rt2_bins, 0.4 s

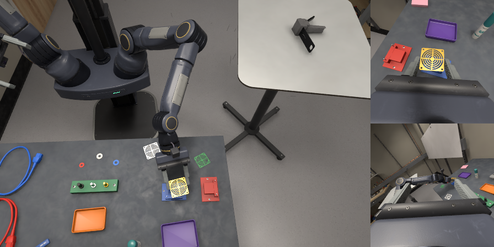R 388 -109 392, 48 87 -7, 78 -46 -41, 110. L 703 287 64, 74 5 -67, 7 -100 0, 59. Camera 917 275 847, -50 9 -86, 18 98 0

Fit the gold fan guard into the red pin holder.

0 128 128 128 128 128 128 0 134 146 133 127 128 186 140
